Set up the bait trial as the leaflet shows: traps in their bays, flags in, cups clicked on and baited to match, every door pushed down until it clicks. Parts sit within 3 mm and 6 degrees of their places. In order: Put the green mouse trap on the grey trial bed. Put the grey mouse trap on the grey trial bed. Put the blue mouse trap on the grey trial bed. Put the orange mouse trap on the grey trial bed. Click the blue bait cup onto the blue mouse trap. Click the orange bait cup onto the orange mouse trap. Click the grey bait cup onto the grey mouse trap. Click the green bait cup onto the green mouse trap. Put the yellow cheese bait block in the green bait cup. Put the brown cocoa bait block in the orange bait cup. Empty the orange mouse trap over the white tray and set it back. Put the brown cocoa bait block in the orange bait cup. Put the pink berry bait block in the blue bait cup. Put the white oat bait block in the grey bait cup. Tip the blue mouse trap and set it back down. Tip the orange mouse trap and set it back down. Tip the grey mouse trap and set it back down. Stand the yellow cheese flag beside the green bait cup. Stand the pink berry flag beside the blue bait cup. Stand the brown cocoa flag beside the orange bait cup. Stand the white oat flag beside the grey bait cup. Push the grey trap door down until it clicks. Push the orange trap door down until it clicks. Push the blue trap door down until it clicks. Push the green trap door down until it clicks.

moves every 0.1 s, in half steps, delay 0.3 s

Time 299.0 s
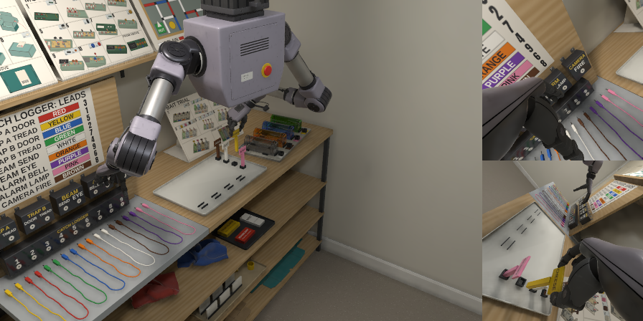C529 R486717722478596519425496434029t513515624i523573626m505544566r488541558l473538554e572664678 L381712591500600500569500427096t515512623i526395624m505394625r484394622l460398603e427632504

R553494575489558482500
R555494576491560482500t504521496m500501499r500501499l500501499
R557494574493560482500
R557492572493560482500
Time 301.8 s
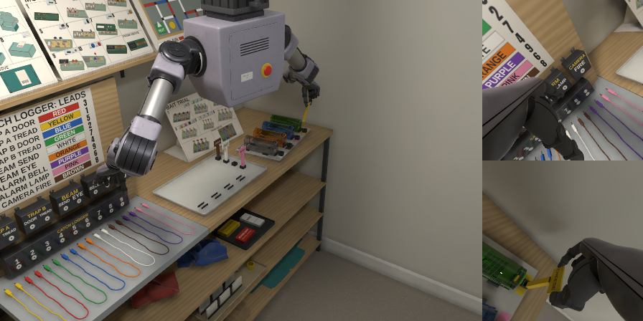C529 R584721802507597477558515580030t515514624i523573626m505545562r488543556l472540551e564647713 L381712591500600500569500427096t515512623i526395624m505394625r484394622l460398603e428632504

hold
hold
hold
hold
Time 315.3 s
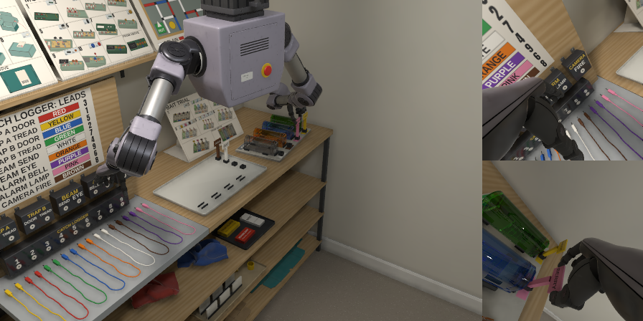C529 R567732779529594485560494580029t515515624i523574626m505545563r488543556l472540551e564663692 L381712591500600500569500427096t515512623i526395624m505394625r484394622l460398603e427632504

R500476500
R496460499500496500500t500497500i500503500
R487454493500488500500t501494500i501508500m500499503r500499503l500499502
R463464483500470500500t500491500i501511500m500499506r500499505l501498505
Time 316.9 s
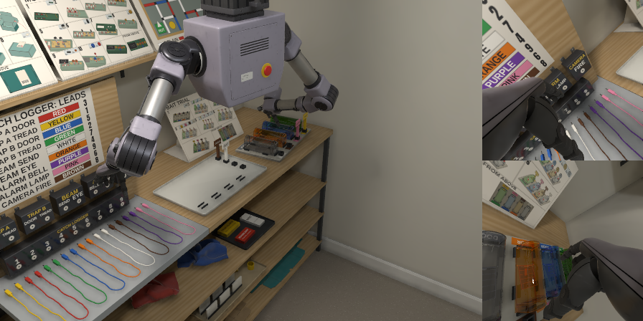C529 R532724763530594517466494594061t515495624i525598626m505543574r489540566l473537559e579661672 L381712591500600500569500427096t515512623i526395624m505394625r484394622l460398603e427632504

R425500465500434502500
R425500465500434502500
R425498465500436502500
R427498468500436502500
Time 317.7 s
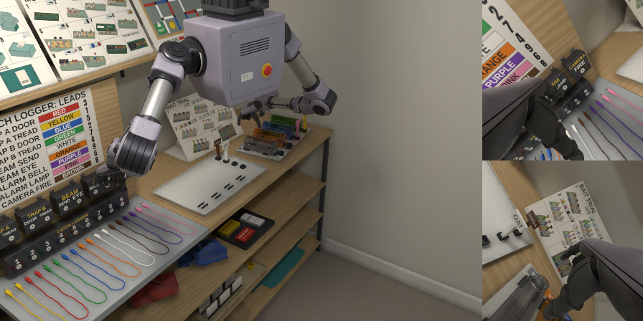C529 R499724749503594535403494524061t515495624i525598626m505543574r489540566l473537559e575664670 L381712591500600500569500427096t515512623i526395624m505394625r484394622l460398603e427632504

R424500469498436502500
R422498469498434502500
R424498469498434500500
R428498470498438500500
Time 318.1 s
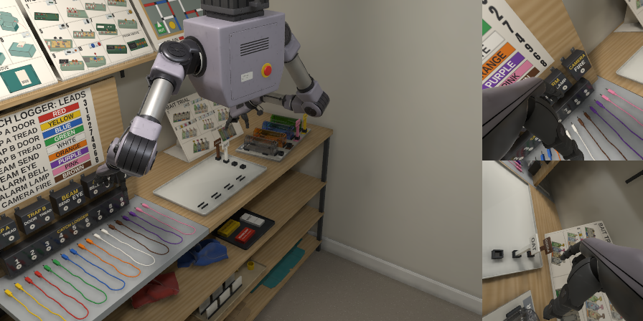C529 R486723743490594533401495485061t515495624i525598626m505543574r489540566l473537559e568668674 L381712591500600500569500427096t515512623i526395624m505394625r484394622l460398603e427632504

R432502473498442500500
R451514480498460500500
R469524490498476500500
R491522496498490500500
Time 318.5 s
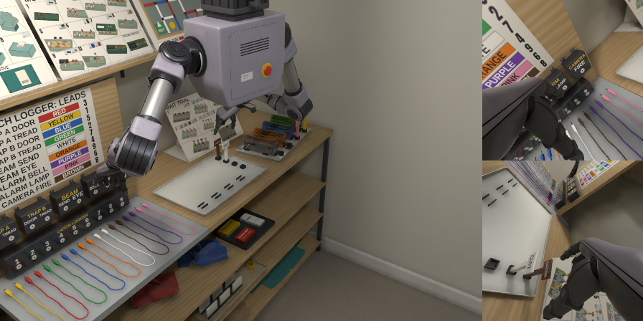C529 R470723736476594525418495443061t515495624i525598626m505543574r489540566l473537559e551674679 L381712591500600500569500427096t515512623i526395624m505394625r484394622l460398603e428632504

hold
R500502500
hold
hold
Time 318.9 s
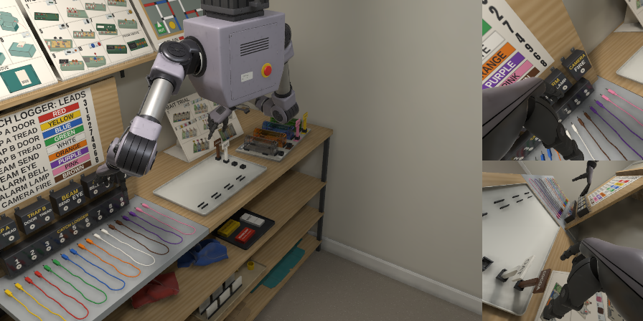C529 R463727733472594519432494427061t515495624i525598626m505543574r489540566l473537559e539676680 L381712591500600500569500427096t515512623i526395624m505394625r484394622l460398603e427632504

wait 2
R502514498t500503500i500498500
R503530496500498500500t500507500i499494500
R503538496t500510500i499491500
R502532498t500511500i499490500
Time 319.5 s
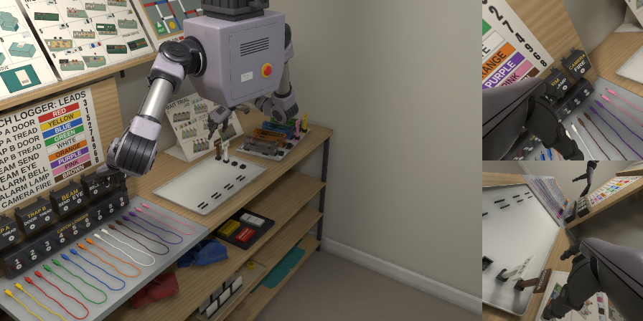C529 R463727733472594519432494427061t515495624i525598626m505543574r489540566l473537559e539676680 L381712591500600500569500427096t515512623i526395624m505394625r484394622l460398603e427632504

R502526500t500511500i499490500
R500520498t500511500i499490500
R498510500t500510500i499490500
R500504500t500509500i499490500
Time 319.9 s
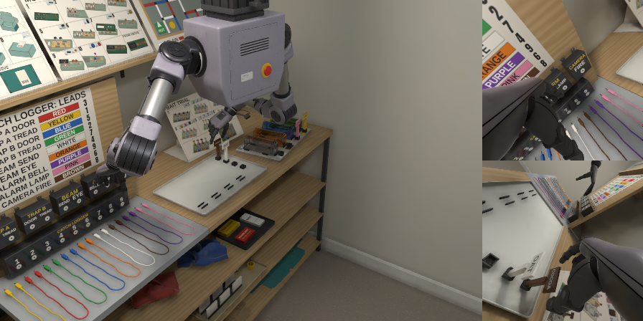C529 R463734732471594518432494427044t515506625i524587626m505543574r489540566l473537559e537677679 L381712591500600500569500427096t515512623i526395624m505394625r484394622l460398603e427632504

Rt500508500i500495500
Rt500499499i499496499
Rt501506499i499489498m500500498r500500498l500500499
Rt502514497i499481495m500500497r500500497l500500497
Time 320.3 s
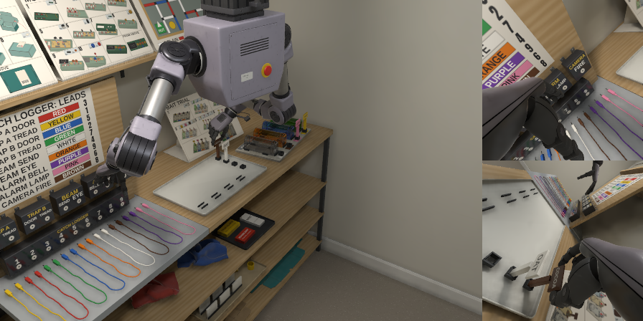C529 R463736732471594519432494427029t515516625i523577626m505543574r489540566l473537559e537677679 L381712591500600500569500427096t515512623i526395624m505394625r484394622l460398603e427632504

Rt502519497i499481496m500500497
R500488500t502522496i498480495m500500497r500500497
R500474500m500500497r500500497l500500498
R500458500m500500497l500500498
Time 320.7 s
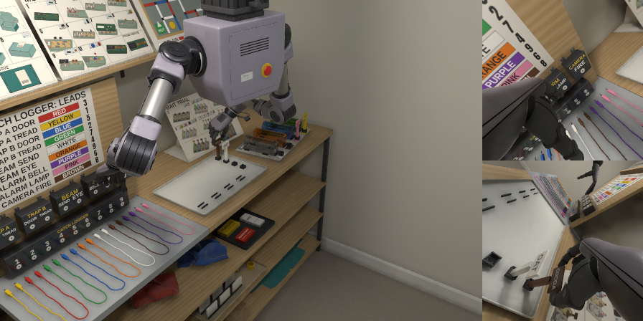C529 R463736732471594519432494427029t514515624i523574625m505544571r489540564l473537557e537677679 L381712591500600500569500427096t515512623i526395624m505394625r484394622l460398603e427632504

R500446500t504521496m500500497r500500497l500500498
R500424502m500500497l500501498
R501406504498504498500m500500497r500501497l500501498
R508398514492514490500
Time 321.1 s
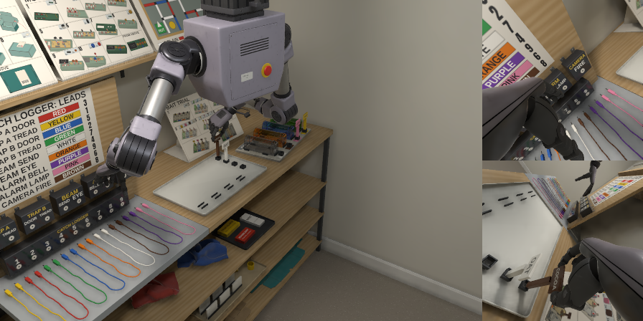C529 R463728732471594519432494427028t513516624i523574625m505544568r489540560l473537555e539677680 L381712591500600500569500427096t515512623i526395624m505394625r484394622l460398603e427632504

R514402525485528481500m500501497r500501498l500501498
R521430541481544472500
R527466548478556467500
R531490551476564465500r500501499l500501499
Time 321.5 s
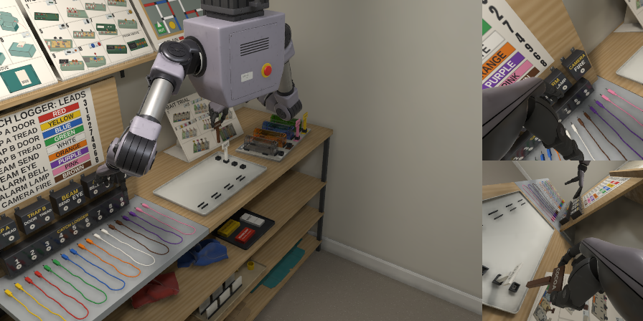C529 R464711734477596517427495432028t514516624i523574625m505544565r488541558l473538553e543675683 L381712591500600500569500427096t515512623i526395624m505394625r484394622l460398603e427632504

R535500551478566465500
R536506546484564468500
R538508544486564469500
R540508544488564469500
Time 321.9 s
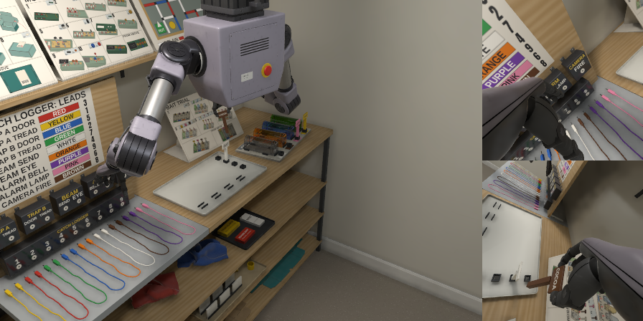C529 R471704743505600505406506466029t514516624i523574625m505545563r488542556l472540551e542672692 L381712591500600500569500427096t515512623i526395624m505394625r484394622l460398603e427632504

R545508543492566470500
R550508538495564471500
R552508534497564473500
R555508531499564473500
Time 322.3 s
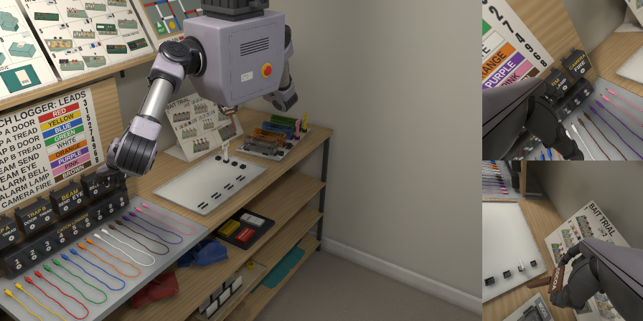C529 R480705752525596487404526509029t514516624i523574625m505545563r488542556l472540551e540670696 L381712591500600500569500427096t515512623i526395624m505394625r484394622l460398603e427632504

R558508527503562474500
R563508522505562476500
R568506519508562479500
R572506516510560480500
